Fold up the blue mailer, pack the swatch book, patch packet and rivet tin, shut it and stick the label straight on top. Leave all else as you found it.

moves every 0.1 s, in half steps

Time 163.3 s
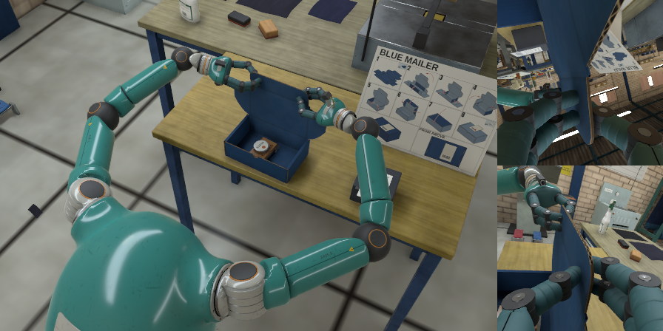C550 R535734510436518575566462565000t500494645i512510646m488507646e567749396 L501735530596517478527462588000t500508645i512492647m488494646e384750508

R491518482568482447500e498564489 L491520484582518464500
R492522486569484443500i500481491m500484492e494560497 L492526488583516466500i500520490m500514493
R494528489569488441500e492558497 L494530491585512469500
R496530489568490441500 L495532493585510469500
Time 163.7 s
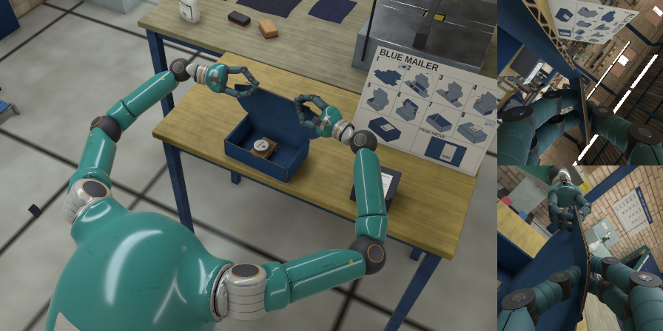C550 R533737506433506574532413536000t500494645i512510646m488507646e567762395 L499738527596506474518413546000t500508645i512492647m488495646e384763506

R497530493567494443500 L499534496583506466500
R498532498566496447500 L500534498577504465500
R502522500544498469500 L502524502547500476500
R502510502515500495500 L503512505512498488500
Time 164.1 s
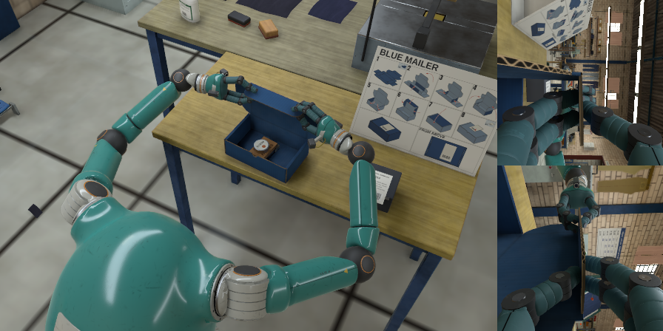C550 R532741505431498573499400496000t500494645i512509646m488508646e562774396 L499742526596498472498400498000t500508644i512493646m488494646e387774503

R502496502474500522500 L504496503470498511500
R502484500444500543500e522446490 L502484502438500529500
R502480500439500544500 L502480502433500533500i500517491
R502484500451500534500 L502484502446498527500
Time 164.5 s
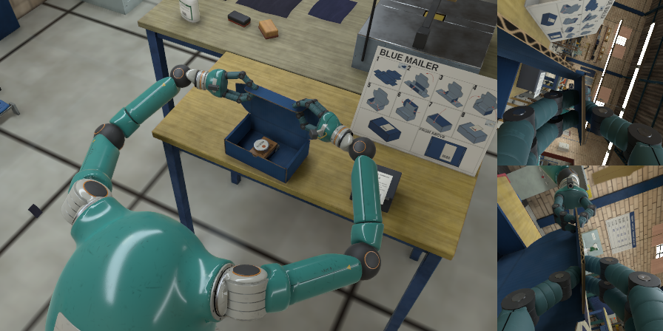C550 R532739506432502573518403519000t500494645i512509646m488508646e565766395 L499740526596502472509403525000t500508644i512493646m488494646e385767505

R502492500472500519500 L502492500471498515500
R502496500488500508500 L500498500489500506500
hold
hold
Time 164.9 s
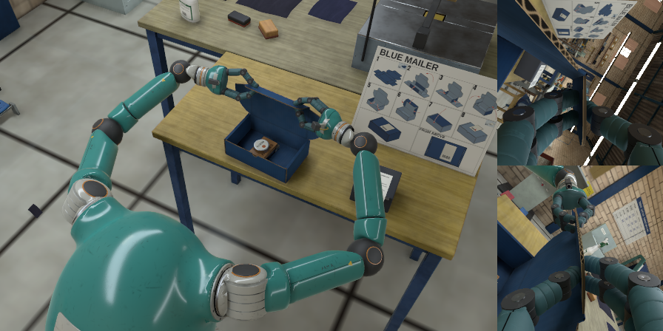C550 R532738506431506572530411536000t500494645i512508646m488508646e566763395 L499738527596506472518411543000t500508644i512493646m488494646e385764506

R502500498500502502500t500516491i500488494m500487494 Lt500484492i500513494m500512495
R501500496497504504500t500506497i500496498m500495498 L500500502498500500500t500494497i500505498m500504498
R501498494497506506500t500499500i500501500m500501500 L499500504496502501500t500501500i500499500m500499500
R508498489495508505500t500498500i500502500m500502500 L499500506494502501500t500502500i500498500m500498500
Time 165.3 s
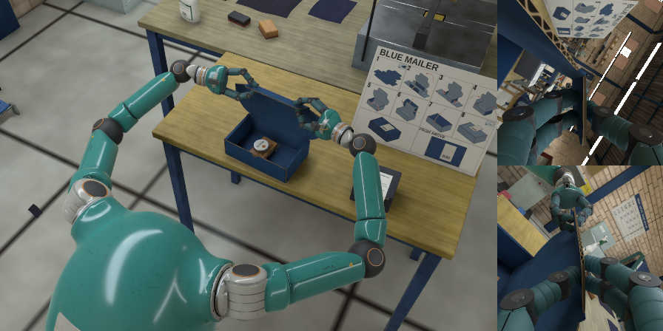C550 R532737505433506574533413536000t500492645i512509646m488509646e567763393 L499738527596506471519412544000t500509645i512492647m488493646e385764506

R538498472491514496500t500497500i500503500m500503500 L492500509493500503500t500503500i500497500m500497500
R562498458491516484500t500496500i500504500m500504500e525458439 L481498515495498505500t500503500i500496500m500496500
R557498468504498466500t500487500i500512500m500511500e512466478 L463494524496490509500t500513500i500488500m500487500
R537500484517474448500t500484500i500514500m500513500 L452494532497482518500t500518500i500486500m500485500
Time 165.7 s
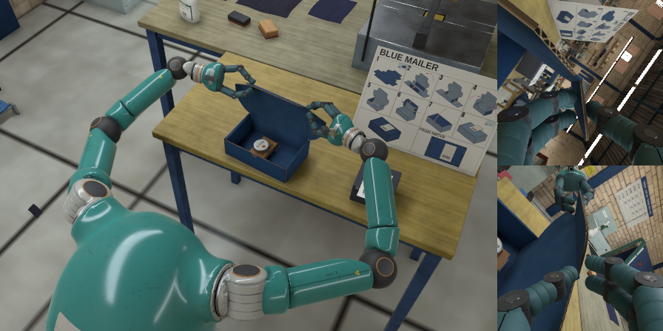C550 R543737499439515578524410537010t500487645i512515646m488514647e570757385 L495738530596509473521415549011t500515645i512487647m488487646e382761506

R525502496529456430500i500510500m500511500 L455498535493478529500t500513500i500488500
R522504502535446419500 L470500529487478540500t500505500
R520502502536442415500 L481502527481476551500
R516502501536442415500 L487504526475476559500t500499500
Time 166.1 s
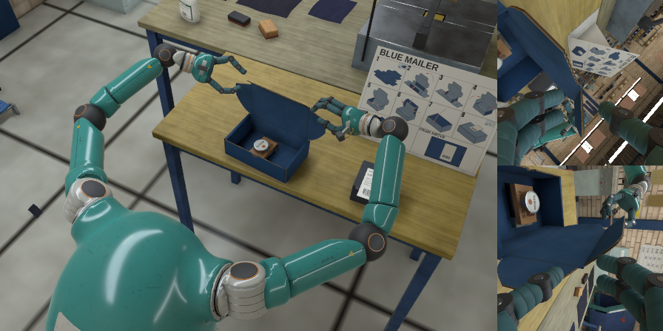C550 R548738498429537559461408511033t500474645i512525646m488524647e565750401 L487739537593535487535429560035t500527645i512475647m488476646e375747507

R516502503538440413500 L489504526472474564500
R514504502538440415500e464428551 L493506525472474564500
R514504501538440415500e472438532 L498510524473476562500
R514504501538442415500 L501516518475478559500
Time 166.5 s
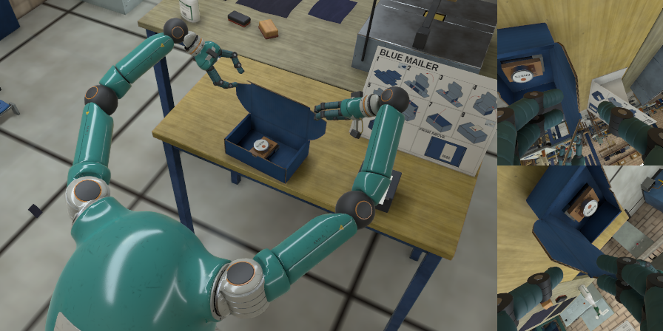C550 R551740498439567543421453462034t500474645i512525646m488525647e558735413 L485742544569572491548464580034t500527645i512475647m488475646e391730507

R512508502537444417500 L507522507482484542500
R508512503534446423500 L513526498492492523500
R501520506525456439500 L515532495496496509500
R492530511518470458500 L516532493
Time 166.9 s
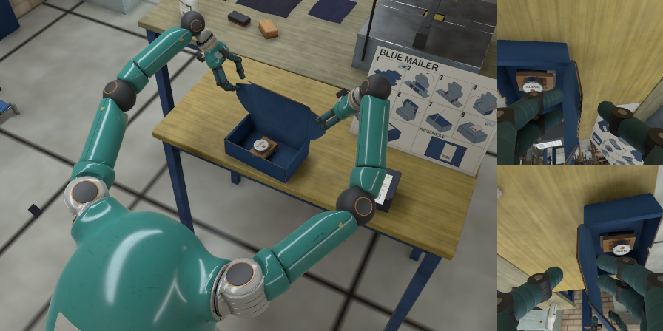C550 R554742498464583543430506429034t500474645i512525646m488525647e558733412 L486746544553584490547481586034t500527645i512475647m488475646e403726505

R485540514509486481500e510520490 L516532493
R481544513503496494500e507520493 L516530491
R483538513 L514522492
R486530512 L509516496
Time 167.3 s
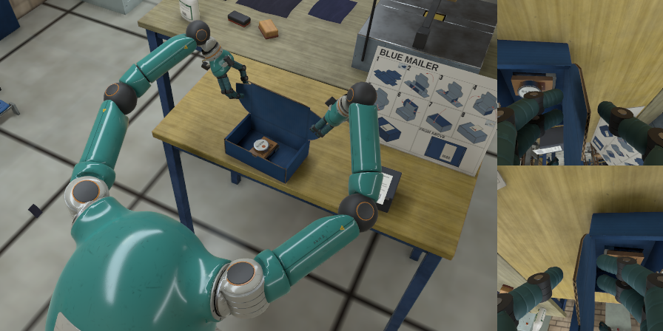C550 R550752502471585544439519423034t500474645i512525646m488525647e560737411 L490754542553584490547481586034t500527645i512475647m488475646e402729506

R491516506 L504508499
hold
hold
hold
Rt500505500i500496500m500495500 Lt500495500i500506500m500505500
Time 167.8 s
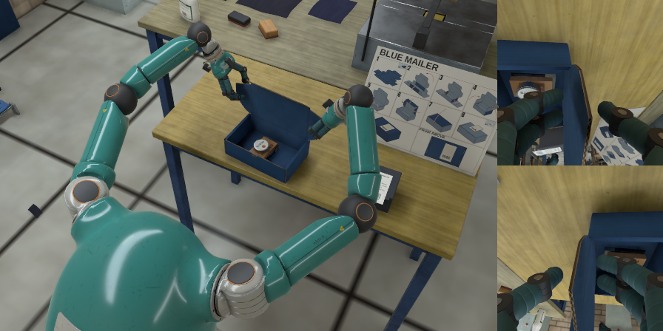C550 R549754502471585545438519424034t500474645i512525646m488525647e560738411 L490755542553584490547481586034t500527645i512475647m488475646e403730506

hold
Ri500496500m500495500 Lt500495500m500505500
Rt500505500i500496500m500495500 Lt500495500i500506500m500505500
Ri500496500m500495500 Lt500495500i500506500m500505500
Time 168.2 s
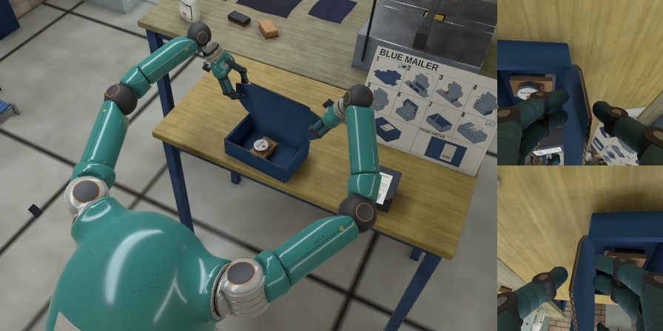C550 R549754502471585545438519424023t500479645i512520646m488519647e560738411 L490755542553584490547481586023t500521645i512481647m488481646e403730506

Rt500504500i500496500m500495500 Lt500495500i500506500m500505500
Rt500504500i500496500m500495500 Lt500495500i500506500m500505500
Rt500504500i500496500m500495500 Lt500495500i500506500m500505500
Rt500504500i500496500m500495500 Lt500495500i500506500m500505500
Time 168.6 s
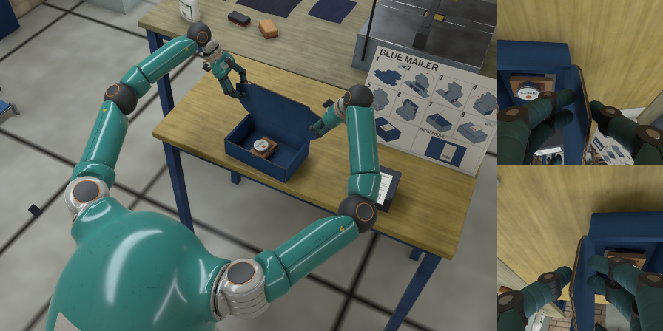C550 R549754502471585545438519424013t500484645i512516646m488514647e560738411 L490755542553584490547481586010t500515645i512488647m488487647e402730506

Rt500504500i500496500m500495500 Lt500495500i500506500m500505500
Rt500504500i500496500m500495500 Lt500495500i500506500m500505500
Rt500504500i500496500m500495500 Lt500495500m500505500
Rt500504500i500496500m500495500 Lt500501500i500501499m500505500
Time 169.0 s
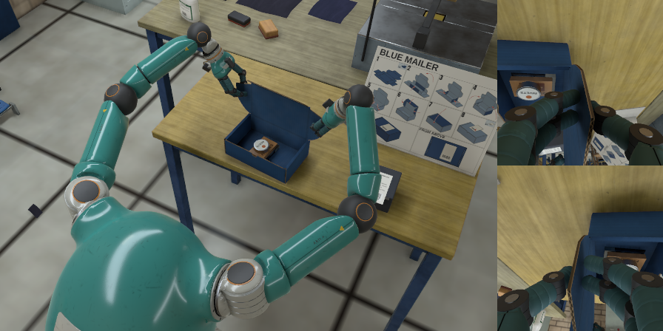C550 R549754502471585545438519424004t500489645i512511646m488508647e560738411 L490755542553584490547481586001t500510646i512493648m488492647e402730506

Rt500499500i500496500 Lt500492496i500508496m500505497
Rt500499500i500496500m500500499 Lt500483491i500515493m500511494
R500500500i500496500m500500499 Lt500476486i500519490m500515491
Rt500505498i500498499m500496498 Lt500477487
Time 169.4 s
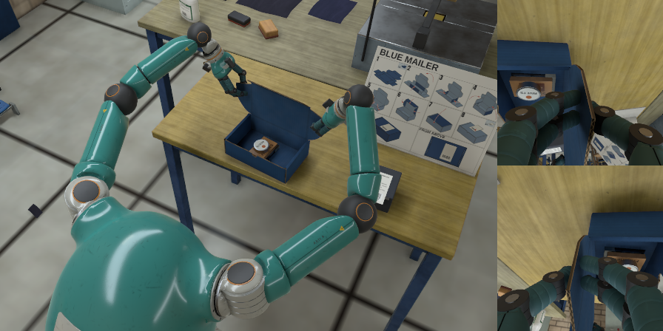C550 R549754502471585545438519424002t500488646i512508646m488507647e560738411 L490755542553584490547481586000t500509645i512494647m488494646e403730506

Rt500513494i500493496m500488495 Lm500514493
Rt500521489i500487493m500483492
Rt500522488i500484492m500481491
hold
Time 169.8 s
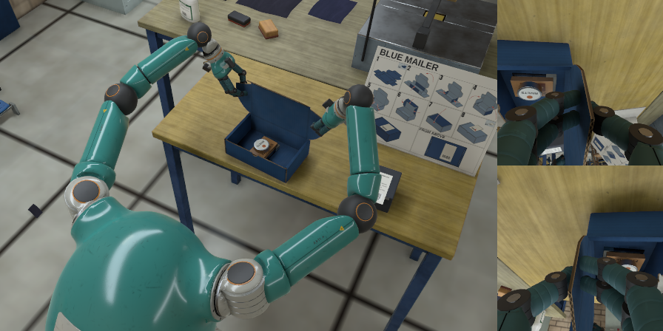C550 R549754502471585544438519424000t500491645i512506645m488505646e560738411 L490755542553584490547481586000t500509645i512494646m488494645e403730506

hold
hold
R495500495495520503500 L497500493495482503500
R488500490490540508500 L496500487490460508500
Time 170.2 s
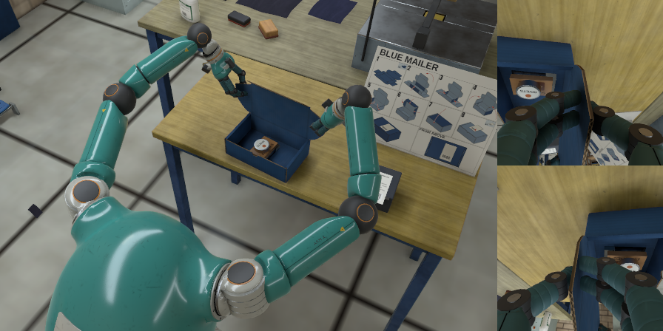C550 R549754502474585545431516430000t500491645i512506645m488505646e560738410 L490755541552585492539484591000t500509645i512495646m488494645e402729506

R480498486486558512500 L496498479484442509500
R474498487483570517500 L499498473478430508500
R469500490484576523500 L501498472473426505500
R467500494485576526500e501488496 L508498469469426503500
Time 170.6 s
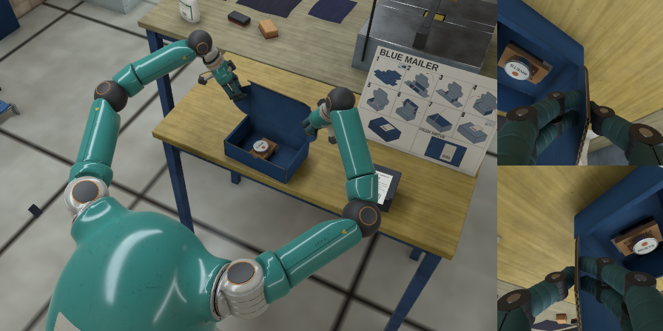C550 R544754499485588546404498474000t500491645i512505645m488505646e562738408 L489755537548588503489502599000t500509645i512495646m488493646e396727506

R468502498489576526500e498490500 L514500470470426497500e491482496
R467502502495576528500 L517500471473424493500
R466502508501578529500 L521500471474422489500
R468504510503576527500 L523502474476426488500
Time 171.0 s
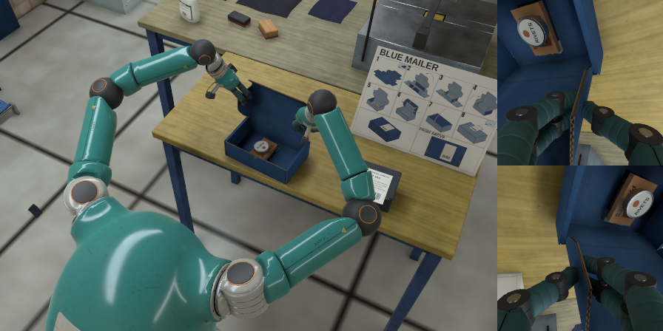C550 R538754500496586550408478531000t500492644i512506646m488505646e561737408 L492755531548587514438523575000t500508644i512495647m488494646e394723505

R472504511502564523500 L520500479482438489500
R478504508501548516500 L517500483485452491500
R487502506500526510500t500519490i500484491m500482490 L512498488491474494500t500480489i500519490m500516492
L507500493496492497500
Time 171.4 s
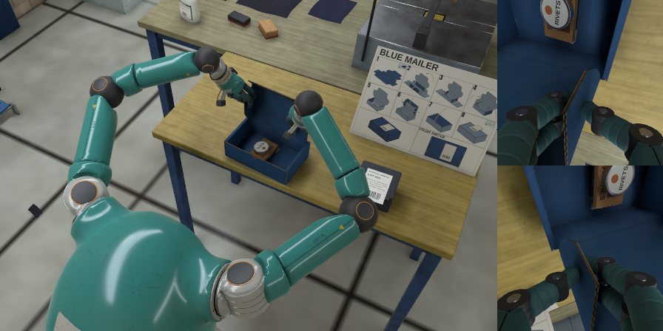C550 R535754501503586552423469556000t500492644i512507647m488505646e560737410 L494755529547586521420531551000t500508644i512494647m488493646e395722505

R496502501500500502500
hold
hold
R493508495511494498500 L497504493508506491500
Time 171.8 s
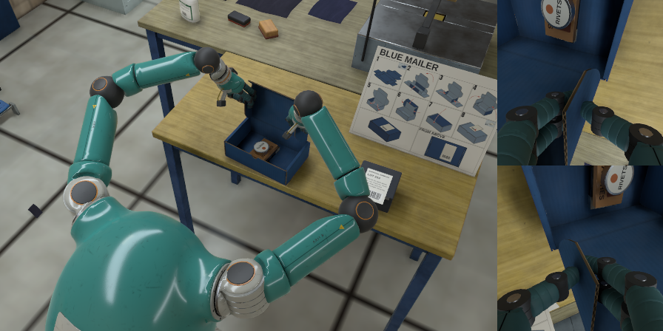C550 R535754501503585553423468556000t500492644i512507647m488505646e560737410 L494755529548585521420532551000t500508644i512494647m488493646e395722505

R490516486523488494500 L490512488518512481500
R486524475535484488500t500518491i500482490m500481490 L483520481526516470500
R485532471544482483500e542542414 L480528478533518465500
R483542469546482480500e536542411 L480538476537516464500
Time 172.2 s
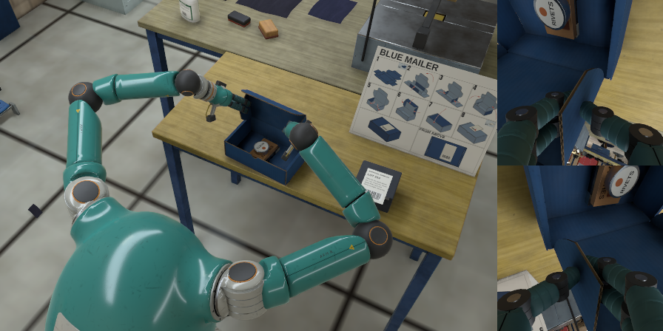C550 R532757496505566575414464537000t500492644i512507647m488506647e567743396 L490758524568566532434536566000t500507643i512494647m488493646e378727505

R481548470544484480500 L482544476539514466500t500482490i500520489
R484552477540486481500 L484550479536514470500
R485552481536486482500 L487550481531514473500
R489550484531488483500 L491550484529514477500
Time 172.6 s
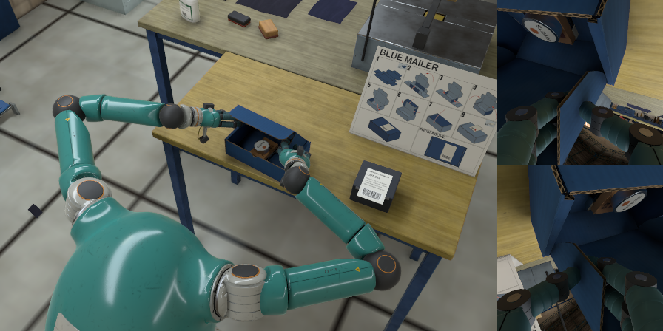C550 R529765490506540591406470519000t500493643i512507647m488506647e571753381 L486766520583540538449530581000t500507643i512494647m488492646e364737503

R492546488527488485500t500516492i500481489m500479489 L494548489526512482500e469600492
R493536493518490489500 L497538495518508489500t500483492i500521488m500518491e479582492
R496520497507494495500 L500522498507504495500e493544495
Le502518498
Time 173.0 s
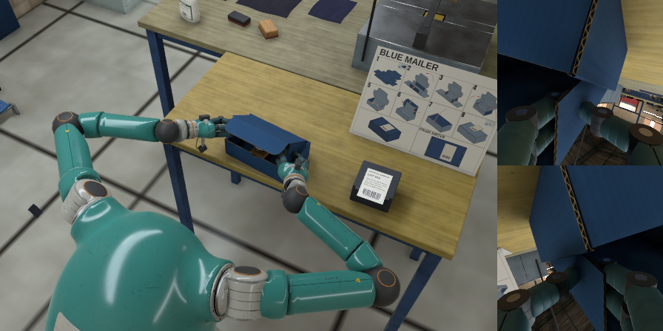C550 R528770489504529596404476511000t500493643i512507647m488506647e571761375 L485771518588529538455525586000t500506643i512493648m488492646e359752501

hold
L504510503
hold
Rt500515493i500480488m500478488
Lt500484493i500522487e504530499
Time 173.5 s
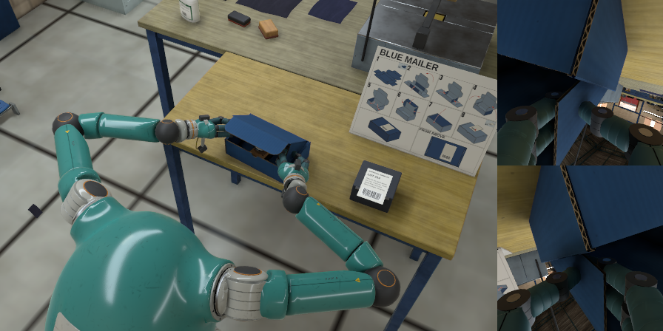C550 R528770489504529596404476511000t500493643i512507647m488506647e571761375 L485771518588528538455525586000t500506643i512493648m488492646e359753501

Le505550497
L504510503e505556495
L504510503e508560491
Le510564490
